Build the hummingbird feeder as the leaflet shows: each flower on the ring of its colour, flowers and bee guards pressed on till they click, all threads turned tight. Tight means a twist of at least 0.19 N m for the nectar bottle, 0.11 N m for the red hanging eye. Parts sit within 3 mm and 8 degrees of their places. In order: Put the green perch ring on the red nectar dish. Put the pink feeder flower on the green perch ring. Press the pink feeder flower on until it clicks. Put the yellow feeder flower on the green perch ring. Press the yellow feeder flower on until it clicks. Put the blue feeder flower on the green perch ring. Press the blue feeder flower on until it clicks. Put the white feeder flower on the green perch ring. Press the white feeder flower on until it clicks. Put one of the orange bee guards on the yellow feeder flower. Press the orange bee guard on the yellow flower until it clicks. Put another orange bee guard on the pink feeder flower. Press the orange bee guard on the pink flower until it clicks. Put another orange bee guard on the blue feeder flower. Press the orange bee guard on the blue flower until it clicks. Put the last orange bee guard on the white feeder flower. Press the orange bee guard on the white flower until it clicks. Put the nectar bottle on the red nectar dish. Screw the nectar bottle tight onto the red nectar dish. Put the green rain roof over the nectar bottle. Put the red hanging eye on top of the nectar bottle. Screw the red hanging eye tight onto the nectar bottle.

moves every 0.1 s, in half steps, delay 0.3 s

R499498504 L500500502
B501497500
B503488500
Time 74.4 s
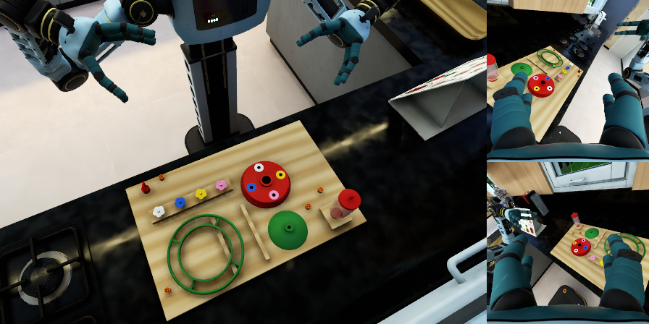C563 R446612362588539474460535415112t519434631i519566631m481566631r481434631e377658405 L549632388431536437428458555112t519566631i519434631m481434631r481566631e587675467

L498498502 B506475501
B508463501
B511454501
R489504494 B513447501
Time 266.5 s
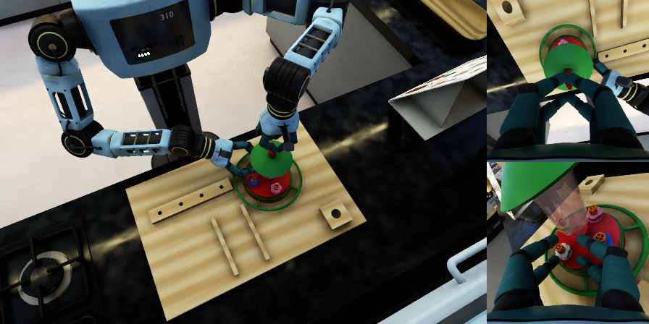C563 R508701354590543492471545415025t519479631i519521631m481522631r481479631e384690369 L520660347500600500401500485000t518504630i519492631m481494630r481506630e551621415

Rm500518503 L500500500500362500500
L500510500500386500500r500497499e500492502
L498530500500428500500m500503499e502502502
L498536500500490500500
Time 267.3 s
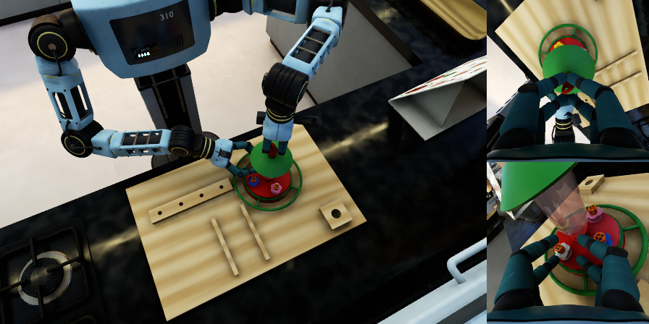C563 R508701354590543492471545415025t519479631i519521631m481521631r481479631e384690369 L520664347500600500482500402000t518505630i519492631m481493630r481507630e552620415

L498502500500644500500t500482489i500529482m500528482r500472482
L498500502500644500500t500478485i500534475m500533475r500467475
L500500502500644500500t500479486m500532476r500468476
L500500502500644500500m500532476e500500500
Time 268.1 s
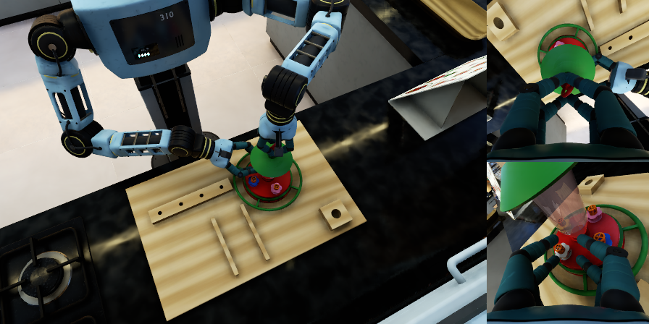C563 R508701354590543492471545415025t519479631i519521631m481521631r481479631e384690369 L520665347500600500401500517000t519502629i519493630m481495630r481504629e552623415

L498500502500644500500
L500500500500644500500i500534476
L500500500502644500500
L500500500502620500500
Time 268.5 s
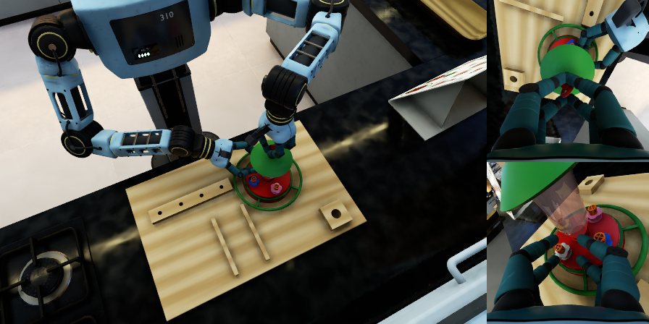C563 R508701354590543492471545415025t519479631i519521631m481521631r481479631e384690369 L520665347500600500445500584000t519502629i519493630m481495630r481504630e552623415

L498500500500576500500
L498500500500536500500
hold
Lt500483491i500528483m500527483r500474483
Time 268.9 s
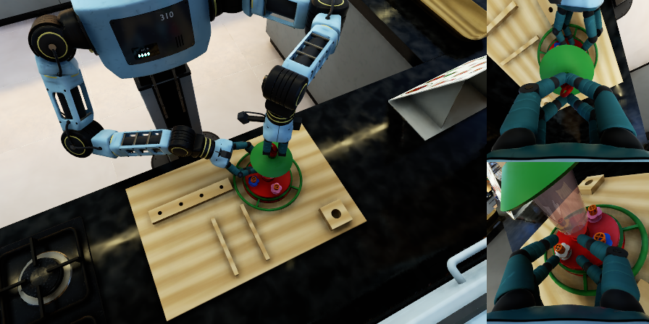C563 R508701354590543492471545415025t519479631i519521631m481521631r481479631e384690369 L520665347500600500518500598000t518502629i519493630m481495630r481504630e552624415

Lt500489495i500520490m500519490r500482490
L498496500500496500500t500490496i500517491m500517492r500484492
L498482500500484500500e498484500
L498466500500464500500i500518491
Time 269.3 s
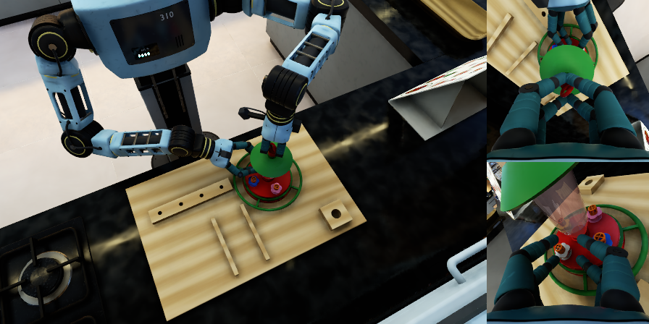C563 R508701354590543492471545415025t519479631i519521631m481521631r481479631e384690369 L520665347500600500527500596000t518502629i519493631m481495630r481504630e552624415

L498466500500428500500t500489494i500520490m500519490r500482490
L500478500500396500500t500486492i500523487m500522487r500478487
L500492500500374500500t500484491i500527484m500525484r500475484
L500498500500366500500t500482489i500530481m500528481r500472481
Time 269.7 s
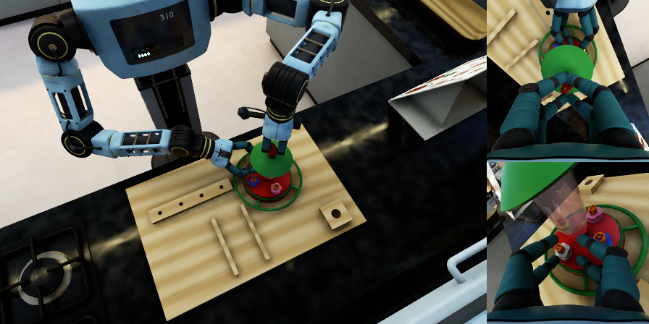C563 R508701354590543492471545415025t519479631i519521631m481521631r481479631e384690369 L520662347500600500515500599000t518503630i519492631m481494631r481505630e552623415

Rm500519502 L500500500500364500500t500480488i500532478m500531478r500469478
L500500500500362500500t500478486i500535475m500533475r500467475
L500500500500362500500t500484490i500528482m500527482r500474482
L500500500500362500500t500490494i500519489m500518489r500483489e500490502
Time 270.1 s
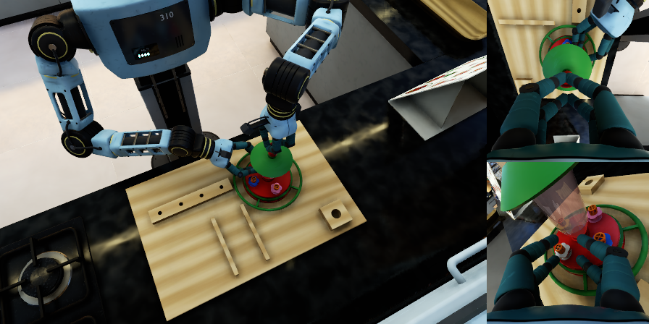C563 R508701354590543492471545415025t519479631i519521631m481521631r481479631e384690369 L520660347500600500449500586000t519502630i519492631m481495631r481505630e551621414

L498500502500362500500t500497498i500509495m500508495r500492495
L498500502500362500500t500501500i500503498m500502498r500499499
L498500502500362500500t500501500i500502498m500501499
L500500500500362498500
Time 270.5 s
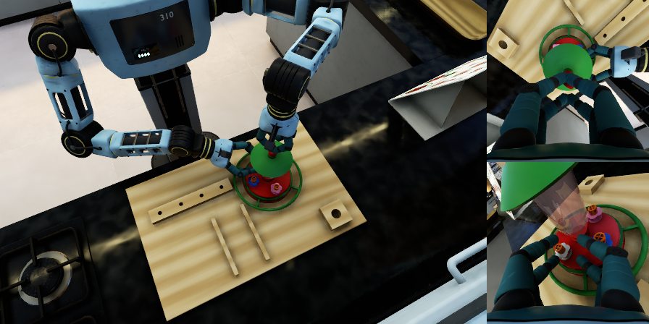C563 R508701354590543492471545415025t519479631i519521631m481521631r481479631e384690369 L520660347500600500403500524000t519503630i519492631m481495630r481505630e551621414

L500500500500362498500
L498500500500362498500
L498500500500362500500
L498502500500370500500e500490502
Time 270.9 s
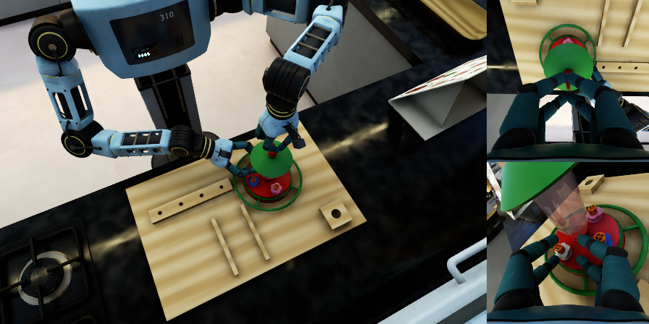C563 R508701354590543492471545415025t519479631i519521631m481521631r481479631e384690369 L520660347500600500414500448000t519505630i519491630m481493630r481506630e551619415

L500518500500406500500
L500534500500456500500
L500534500500526500500i500504499
L498520500500584500500
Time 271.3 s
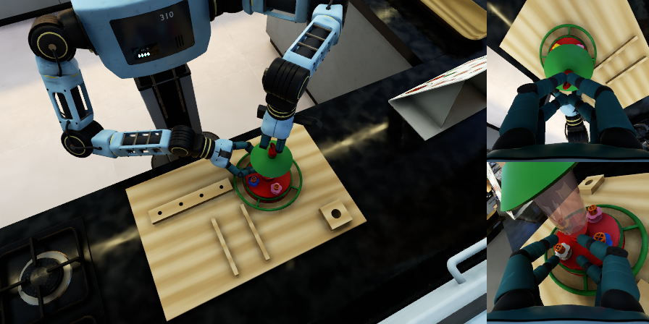C563 R508701354590543492471545415025t519479631i519521631m481521631r481479631e384690369 L520660347500600500474500403000t519505630i519491630m481493630r481506630e551619415

L498508500500624500500
L498502502500640500500t500495498i500510496m500509496r500491496
L498502500500644500500t500486492i500523487m500522487r500478487
L498502500500644500500t500478486i500534476m500533476r500468476
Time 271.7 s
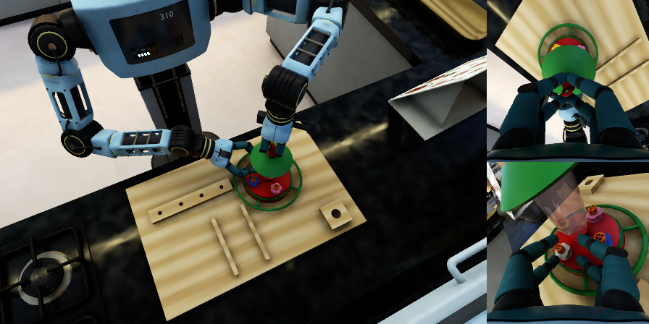C563 R508701354590543492471545415025t519479631i519521631m481521631r481479631e384690369 L520665347500600500460500408000t519505630i519491631m481493630r481506630e552620415

L498502500500644500500m500533476r500468476
L500500502500644500500i500533476e500500500
L500500502500644500500
L500500502500644500500t499479487
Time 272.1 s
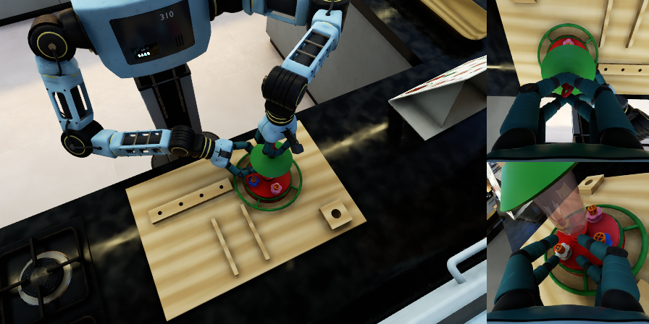C563 R508701354590543492471545415025t519479631i519521631m481521631r481479631e384690369 L520665346500600500406500466000t519502629i519493630m481494630r481504629e552621415

L500500500500646500500i500534476m500533476r500468477
L500500500500646500500
L500500500500644500500
L500500502502644500500t500479487
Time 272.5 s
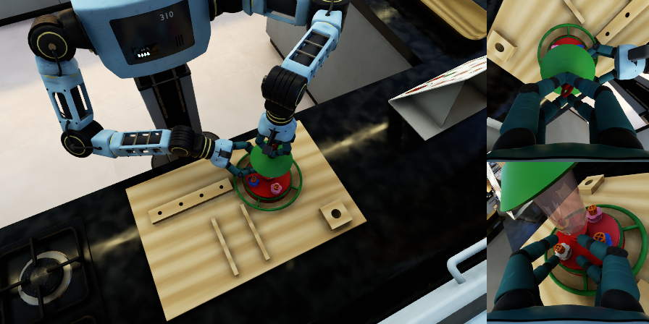C563 R508701354590543492471545415025t519479631i519521631m481521631r481479631e384690369 L520665347500600500411500546000t519502629i519493630m481495630r481504629e552622415

L500500500502644500500
L498500500500638500500
L498500500500600500500e498498498
hold
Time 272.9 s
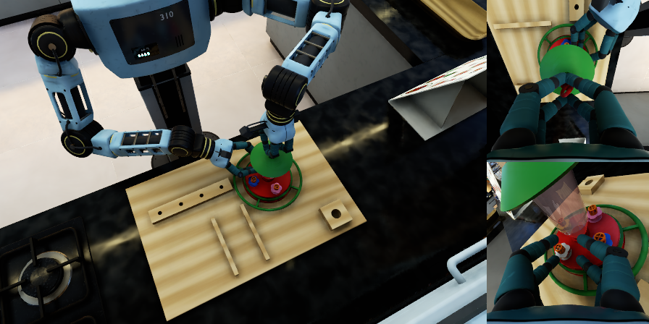C563 R508701354590543492471545415025t519479631i519521631m481521631r481479631e384690369 L520665347500600500474500596000t519502629i519493630m481495630r481504630e552623415

hold
Lt500481489i500532479m500531479r500470479
Lt500486493i500524486m500523487r500478487
Lt500491496i500517491m500517492r500484492
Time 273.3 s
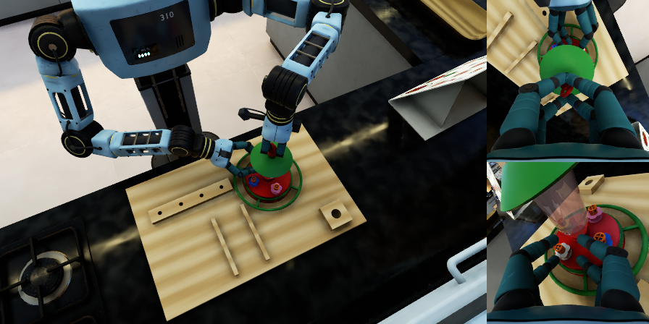C563 R508701354590543492471545415025t519479631i519521631m481521631r481479631e384690369 L520665347500600500526500597000t519502629i519493630m481495630r481504630e552623415

L498490500500492500500
L498472500500476500500
L498464500500446500500
L498472500500412500500t500488494i500521489m500520489r500480489
